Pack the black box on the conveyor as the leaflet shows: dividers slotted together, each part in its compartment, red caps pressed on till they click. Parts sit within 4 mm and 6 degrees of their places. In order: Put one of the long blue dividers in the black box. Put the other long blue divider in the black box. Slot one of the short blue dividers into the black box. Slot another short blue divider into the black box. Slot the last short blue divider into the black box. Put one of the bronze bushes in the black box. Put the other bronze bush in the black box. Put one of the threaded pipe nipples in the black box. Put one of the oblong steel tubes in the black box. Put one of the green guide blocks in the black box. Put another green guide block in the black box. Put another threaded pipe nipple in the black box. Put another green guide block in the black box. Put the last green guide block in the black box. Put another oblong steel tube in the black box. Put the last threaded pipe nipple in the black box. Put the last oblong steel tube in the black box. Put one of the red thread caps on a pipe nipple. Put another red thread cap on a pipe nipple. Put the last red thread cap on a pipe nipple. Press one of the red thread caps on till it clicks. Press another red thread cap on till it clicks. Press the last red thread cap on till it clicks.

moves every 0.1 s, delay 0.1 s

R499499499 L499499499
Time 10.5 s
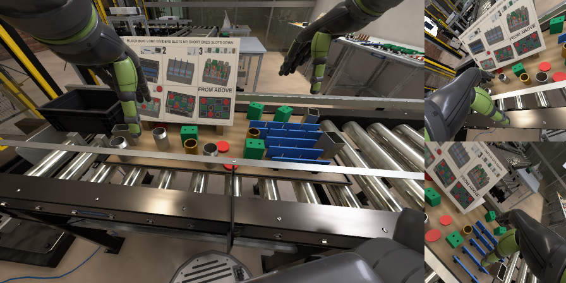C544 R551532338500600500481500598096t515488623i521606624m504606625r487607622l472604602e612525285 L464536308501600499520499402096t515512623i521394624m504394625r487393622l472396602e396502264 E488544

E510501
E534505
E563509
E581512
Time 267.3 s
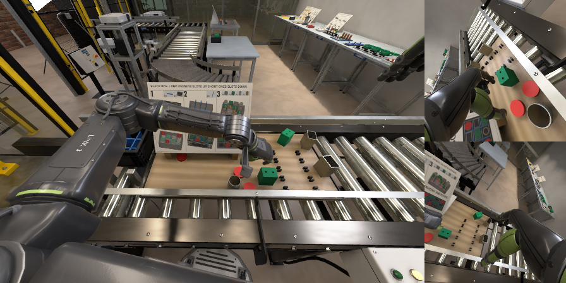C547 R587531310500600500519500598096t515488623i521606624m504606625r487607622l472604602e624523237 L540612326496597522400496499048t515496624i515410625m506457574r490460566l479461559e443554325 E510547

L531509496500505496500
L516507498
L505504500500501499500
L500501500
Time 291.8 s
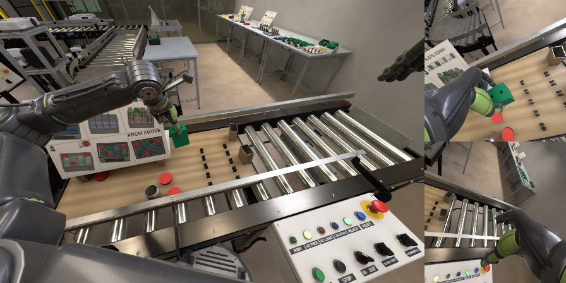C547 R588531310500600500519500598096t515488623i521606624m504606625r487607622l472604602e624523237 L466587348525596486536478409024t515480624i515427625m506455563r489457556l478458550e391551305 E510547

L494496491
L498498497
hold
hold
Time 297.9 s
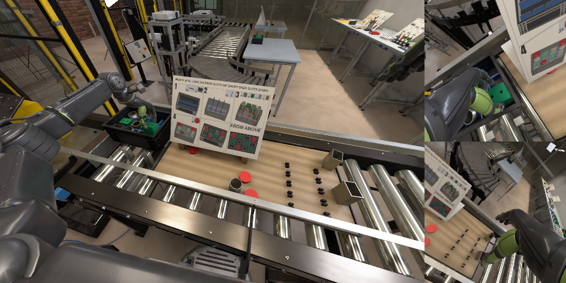C547 R588531310500600500519500598096t515488623i521606624m504606625r487607622l472604602e624523237 L426609381508593465469469410024t515480624i515427625m506455563r489457556l478458550e391561304 E510547

L500500499501499499500
L500504499
L499508498
L498515498
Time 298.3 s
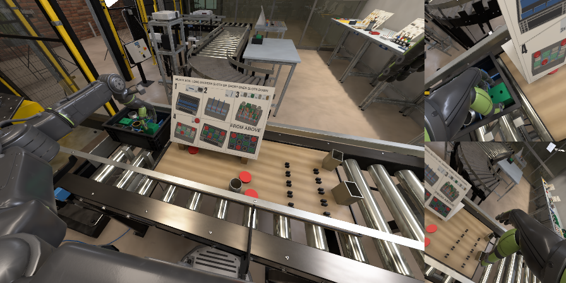C547 R588531310500600500519500598096t515488623i521606624m504606625r487607622l472604602e624523237 L426610381509593466469470410024t515480624i515427625m506455563r489457556l478458550e391561304 E510547

L498520497
L499521498
L500518498
L500512498
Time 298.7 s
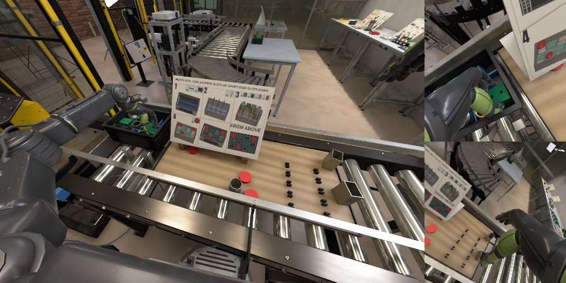C547 R588531310500600500519500598096t515488623i521606624m504606625r487607622l472604602e624523237 L425619380509593466470470410024t515480624i515427625m506455563r489457556l478458550e391565303 E510547

L500505499
L500501499
hold
hold
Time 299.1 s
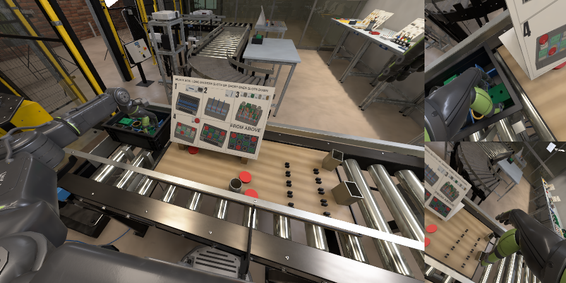C547 R588531310500600500519500598096t515488623i521606624m504606625r487607622l472604602e624523237 L425622380509593466470470410024t515480624i515427625m506455563r489457556l478458550e391566303 E510547

hold
L500498498501500500500
L500499498501499499500
L500499498501499499500
L500500498501499500500
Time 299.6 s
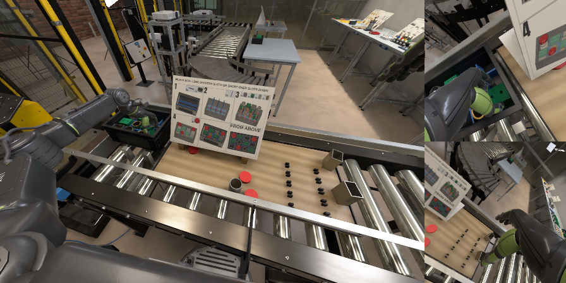C547 R588531310500600500519500598096t515488623i521606624m504606625r487607622l472604602e624523237 L425622380510594466470471409024t515480624i515427625m506455563r489457556l478458550e390566302 E510547

hold
L500500498501500500500t502484497i502517497
Lt501494499i501506499
Lt500501500i500499500
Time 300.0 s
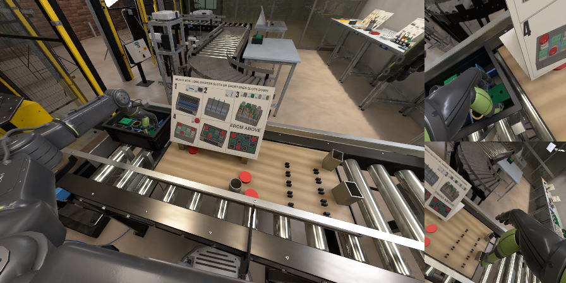C547 R588531310500600500519500598096t515488623i521606624m504606625r487607622l472604602e624523236 L425623380510594467470472409024t515480624i515427625m506455563r489457556l478458550e390566302 E510547

Lt500504500i500497500
hold
hold
Li500501500
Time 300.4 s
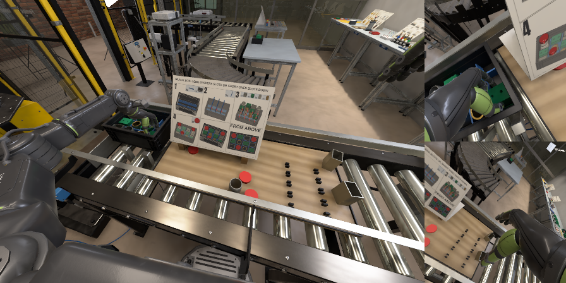C547 R588531310500600500519500598096t515488623i521606624m504606625r487607622l472604602e624523236 L425623380510594468470472409026t515480624i515423626m506455563r489457556l478458550e390567302 E510547

Lt500504500
Lt500505500
Lt500506500
Lt500507500
hold
Lt500507500
Lt500507500
L499497498t500508500
L499494498
L500489498
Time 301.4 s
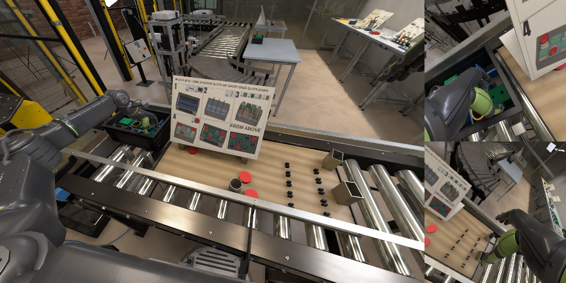C547 R588531309500600500519500598096t515488623i521606624m504606625r487607622l472604602e624523236 L425622380510594468470472409028t515483624i515424626m506455563r489457556l478458550e390566301 E510547

L500485497
L499480497
L500478498
L500481499t499505500
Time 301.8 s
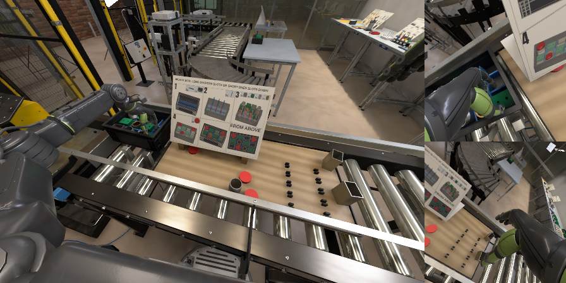C547 R588531309500600500519500598096t515488623i521606624m504606625r487607622l472604602e624523236 L425616380510594468470472409031t515485624i515424626m506455563r489457556l478458550e389565301 E510547

L500486499
L500492499t500497500m500501505r500502503l500501501
Lt501495500m500502507r500502506l501502505
Lt501495500m500501509r500501505l500502504
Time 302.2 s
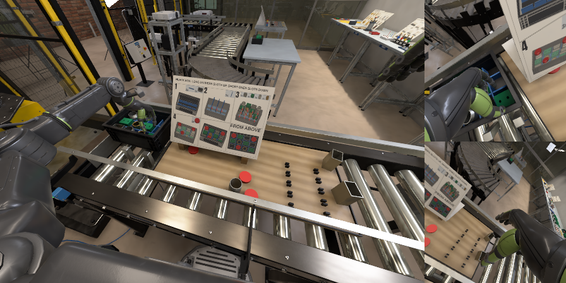C547 R588531310500600500519500598096t515488623i521606624m504606625r487607622l472604602e624523237 L425611380510594468470472409033t514488624i515424626m506456565r490459557l478459551e389563302 E510547

Lm500500506r500500503l501501506
Lt500505500i500493500m500499504r500500502
L501499500t500510500i500488500m500500503l501500504
L501500501499501500500r500500502
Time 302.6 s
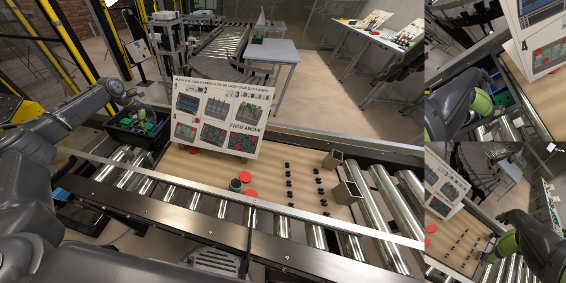C547 R588531310500600500519500598096t515488623i521606624m504606625r487607622l472604602e624523237 L425611380510594468470472409033t515487624i515420626m506456573r490459562l478461557e389563302 E510547

L502502502r500500502
L503503502498502499500r500500502
L502504503498503499500r500500502
L503504504498503499500
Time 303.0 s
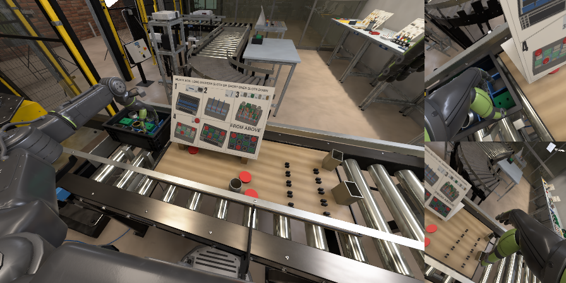C547 R588531310500600500519500598096t515488623i521606624m504606625r487607622l472604602e624523237 L426613381511593465468470410045t515495624i515412626m506457574r490459564l479461559e391563304 E510547

L502505503498502500500e509500507
L502507502499502500500e507500506
L501510500e504503503
L501513499e503505502
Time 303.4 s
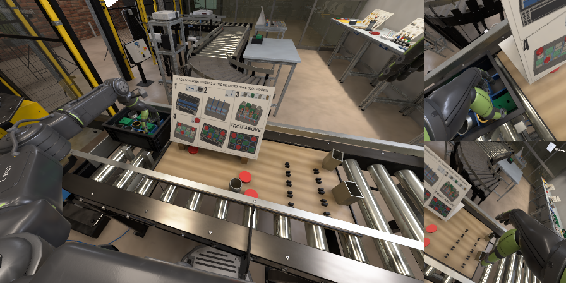C547 R588530310500600500519500598096t515488623i521606624m504606625r487607622l472604602e624523237 L427615383510592463465468412046t515495624i515412626m506457574r490459565l479460559e395563307 E510547

L500514499
L500514499
L500509499
L500505499
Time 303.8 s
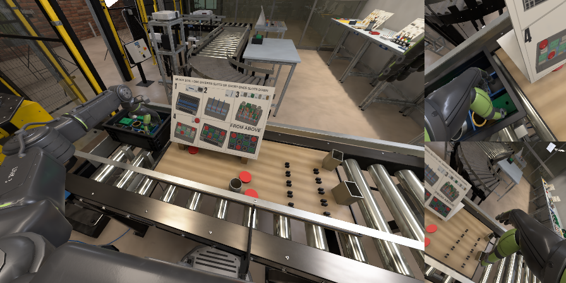C547 R588531310500600500519500598096t515488623i521606624m504606625r487607622l472604602e624523237 L427622383510592463464468412046t515495624i515412626m506457574r490459565l479460559e395566307 E510547

L500502499
hold
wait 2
L499499499
L499500499
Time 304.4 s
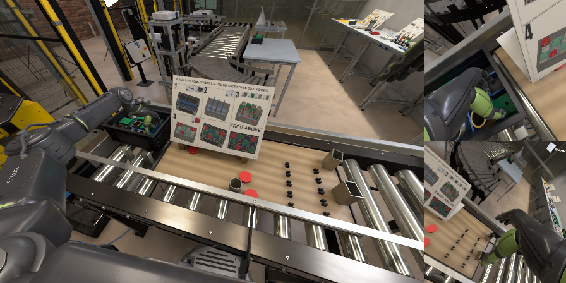C547 R588531310500600500519500598096t515488623i521606624m504606625r487607622l472604602e624523237 L427623383510592463465468412046t515495624i515412626m506457574r490459565l479460559e396567307 E510547

L500501498
L500501498
L500502499
L500502499
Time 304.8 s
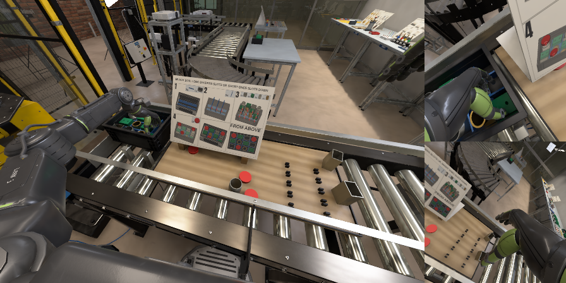C547 R588531310500600500519500598096t515488623i521606624m504606625r487607622l472604602e624523237 L427624383510592463465468412046t515495624i515412626m506457574r490459565l479460559e395567307 E510547

L500502499
L499502498
hold
L500499499
hold
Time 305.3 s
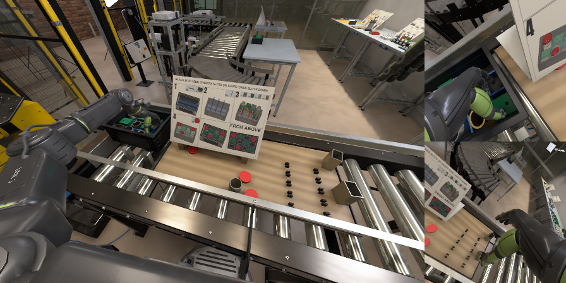C547 R588531310500600500519500598096t515488623i521606624m504606625r487607622l472604602e624523237 L426625383510592463465468412046t515495624i515412626m506457574r490459565l479460559e396567307 E510547

hold
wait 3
L500499498
L500500498
Lt499499501
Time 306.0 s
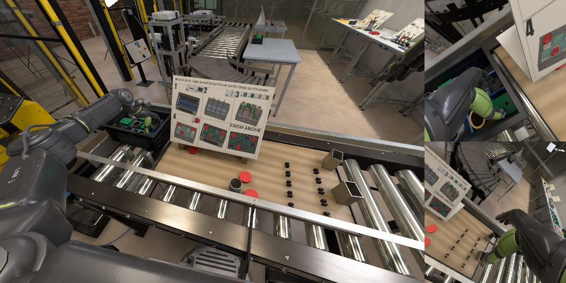C547 R588531310500600500519500598096t515488623i521606624m504606625r487607622l472604602e624523237 L427625383510592463465468412046t515495624i515412626m506457574r490459565l479460559e396567307 E510547

L500501499
hold
L500501500
L500501500t500498500
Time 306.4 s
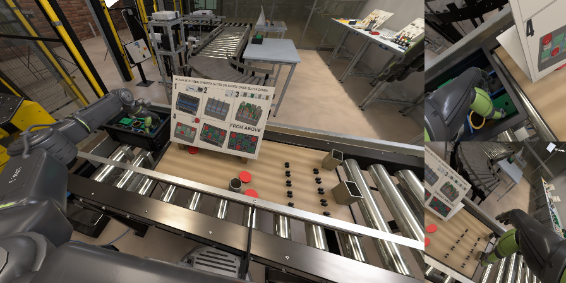C547 R588531310500600500519500598096t515488623i521606624m504606625r487607622l472604602e624523237 L427625383510592463465468412046t515496625i515412626m506457574r490459565l479460559e396567307 E510547

L500501501
L501501501
hold
L501500500t499495500
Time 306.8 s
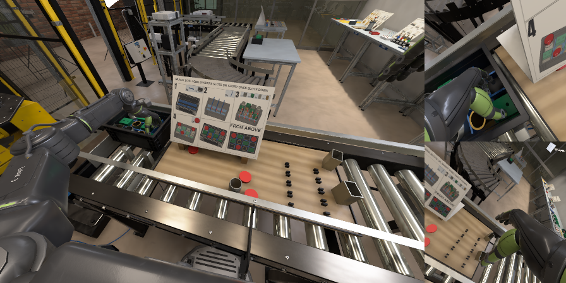C547 R588531310500600500519500598096t515488623i521606624m504606625r487607622l472604602e624523237 L427625384510592462465468412048t515498625i515412626m506457574r490459565l479460559e397568308 E510547

Lt499494499
L500500500
Lt499493499
hold
Lt499493500
hold
L501499500
L500498500500500500500t500492501i500504500
L500498499500500502500t500494501
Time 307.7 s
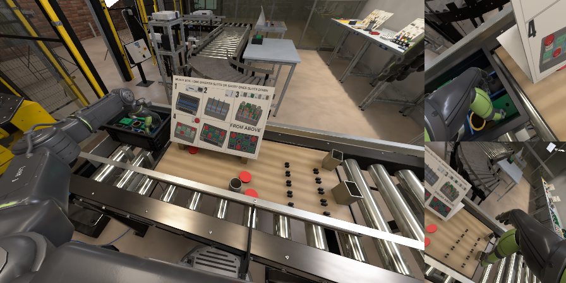C547 R588531310500600500519500598096t515488623i521606624m504606625r487607622l472604602e624523237 L427625384510592462465468412046t515495623i515412626m506457574r490459565l479460559e397568308 E510547

L500497498499500505500t500496501
L500497497498501508500t500496500
L500498496497501511500t501490500i501508500m500500498r500500499l500500499
L500500495496501512500t501483498i501515499m500500497r500500497l500500497
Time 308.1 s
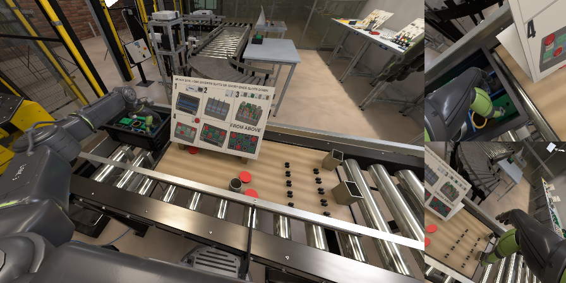C547 R588531310500600500519500598096t515488623i521606624m504606625r487607622l472604602e624523237 L427624383503592460467464413038t515489624i515415626m506457574r490459565l479460559e398566309 E510547

L500500496496501511500t500502500i500500499m500500501r500501501l500500501
L500501497497500507500t500508500m500500502r500500502l500500501
L500503498499500504500t499512500i499491500r500500502
L500504498t500505500r500500501
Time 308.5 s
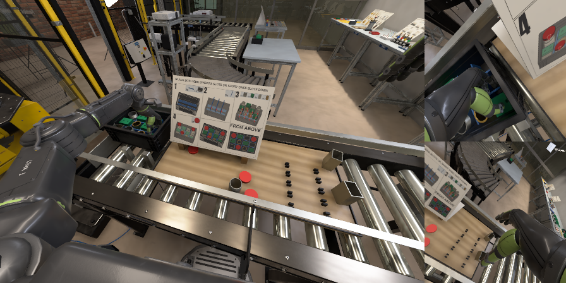C547 R588531310500600500519500598096t515488623i521606624m504606625r487607622l472604602e624523237 L426625382490589456472455415027t515482624i515423625m506457573r490460564l478461558e402565312 E510547

L500504499
L500502500
L500501501
L500501501t500498500
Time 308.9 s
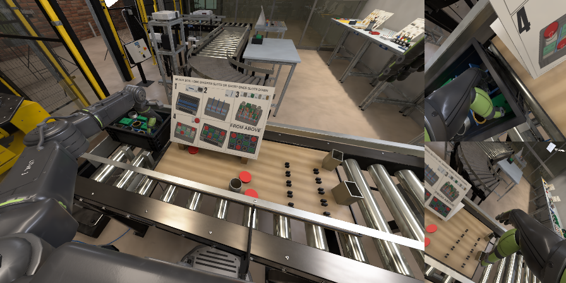C547 R588531310500600500519500598096t515488623i521606624m504606625r487607622l472604602e624523237 L426627382488589455473454416040t515491624i515417625m506457575r490460566l478461559e402565312 E510547

L500500502
L501500502t500496500
L501500502t500495500
Lt500494500
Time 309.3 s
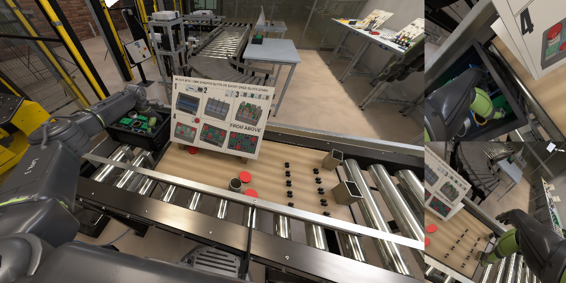C547 R588531310500600500519500598096t515488623i521606624m504606625r487607622l472604602e624523237 L426627383488589455473454416041t515493624i515417625m506457575r490460566l478461559e404566313 E510547

L500499500500500500500
Lt500493500
hold
Lt500493501
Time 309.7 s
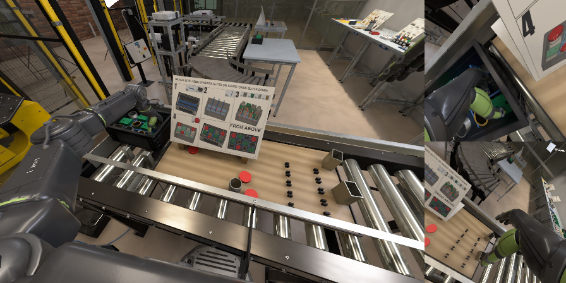C547 R588531310500600500519500598096t515488623i521606624m504606625r487607622l472604602e624523237 L426627384488588455473453416040t515492624i515417625m506457575r490460566l478461559e405565313 E510547

hold
hold
L500493499
L500483499
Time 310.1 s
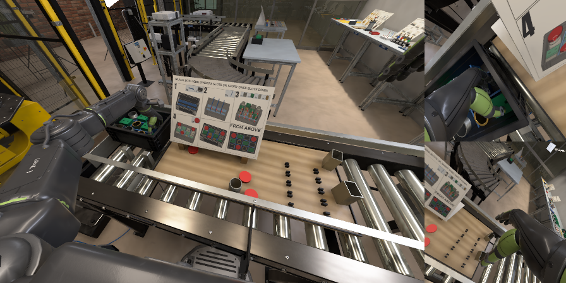C547 R588531310500600500519500598096t515488623i521606624m504606625r487607622l472604602e624523237 L426626384488588455473453416038t515490625i515417625m506457575r490460566l478461559e405565314 E510547

L500467499
L499454497t500501499i500501500
L499451490501502500500t501497499i501506500m500500499r500500499l501500500e489479495
L498456480501504500500t500502499i500503500r501500500e481482488
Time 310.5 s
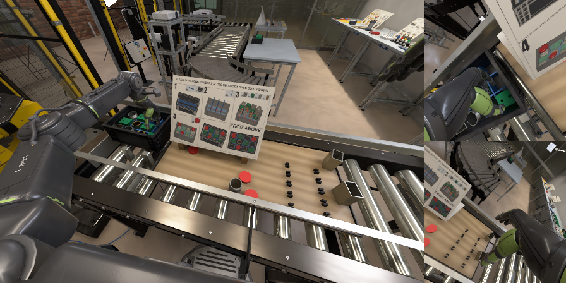C547 R588531310500600500519500598096t515488623i521606624m504606625r487607622l472604602e624523236 L426612383487589456472454416033t515485625i515417625m506457575r490460566l478461559e403561313 E510547

L496465467502507499500r501500500e469487477
L496474457503509498500t500503500r500500501
L502482456503510497500m500500501r499500500
L514486462503511497500
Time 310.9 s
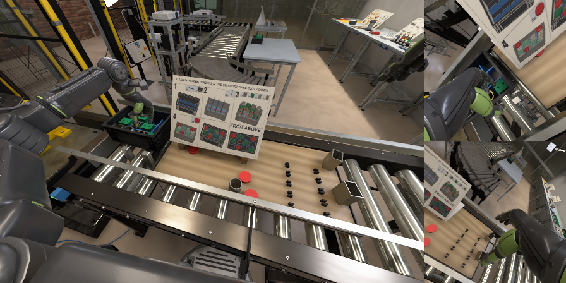C547 R588531310500600500519500598096t515488623i521606624m504606625r487607622l472604602e624523237 L425598369484591462463458417033t515487624i515420625m506457574r490460566l479461559e390555304 E510547

L531492472503511497500
L546496482503511497500
L555498488503511497500
L557498489503511497500
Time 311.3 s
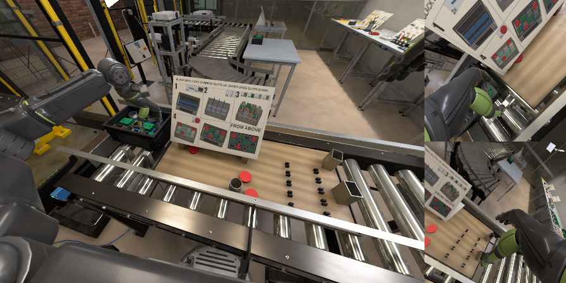C547 R588530310500600500519500598096t515488623i521606624m504606625r487607622l472604602e624523237 L439595359482593469448464422034t515487624i515420625m506457575r490460566l479461559e385555299 E510547

L556499489504511497500e517500517
L555499489504511497500
L554498489503511497500
L556499489503511496500
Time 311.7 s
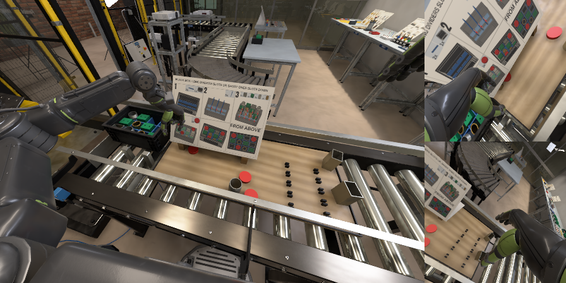C547 R588531310500600500519500598096t515488623i521606624m504606625r487607622l472604602e624523237 L463595354481596478435470430034t515487624i515420625m506457575r490460566l479461559e393555306 E510547

L555499490504511496500
L555499490504511496500e532501520
L555499490503511496500e534501519
L554499490503511496500e537502518
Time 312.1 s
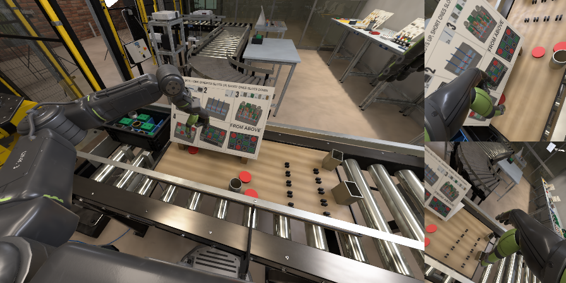C547 R588531310500600500519500598096t515488623i521606624m504606625r487607622l472604602e624523237 L486595350483597485423477441034t515487624i515420625m506457575r490460566l479461559e405557315 E510547

L554499490503511496500e537502516
L554500490503511496500e538502514
L554499490503511496500e540503512
L553498490503511495500e542503510
